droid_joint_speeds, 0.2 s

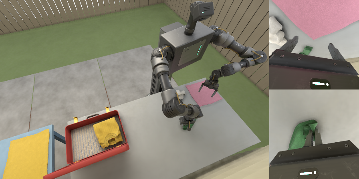R joints 84 25 -125 100 -52 -12 9, 467 -206 28, 2 3 -100, -45 -89 -3, 8. L joints 74 33 -107 136 -61 -40 120, 350 127 106, 18 -33 -93, 87 49 0, 104. Torso joints 800. Base. Camera 626 -744 1146, -51 26 -82, 49 87 -3

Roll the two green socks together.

[0.14, -0.25, -0.01, -0.06, -0.33, 0.23, 0.04, 0.96, 0.00, 0.00, 0.00, 0.00, 0.00, 0.00, 0.00, 0.06, 0.000, 0.000, 0.000, 0.00]
